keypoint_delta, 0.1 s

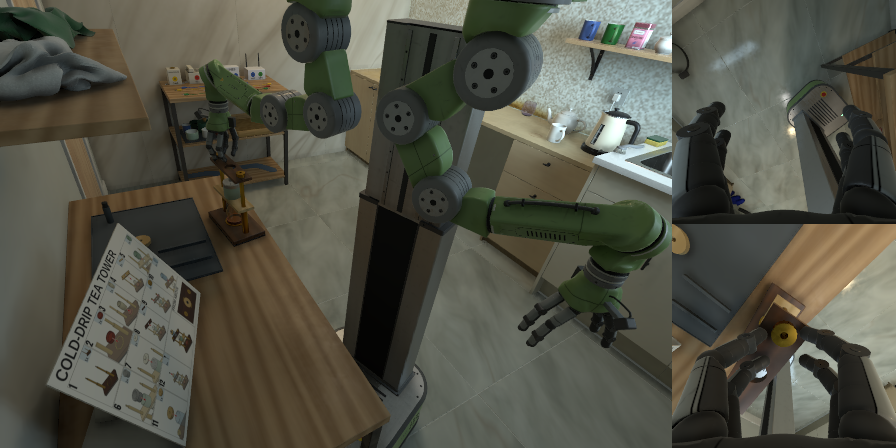R -345 535 1150, 0 100 0, 29 0 96, 36, tips 18 -26 147, 18 26 147, -18 26 147, -18 -26 147. L 486 554 465, 0 100 0, -100 0 -3, 126, tips 18 74 147, 18 -74 147, -18 -74 147, -18 74 147. Base. Camera 791, 4 57 82, 100 -7 0

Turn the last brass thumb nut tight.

R501500502509500504493499498t500500500i500500500m500500500r500500500 L500500500500500499500500499 B500500500
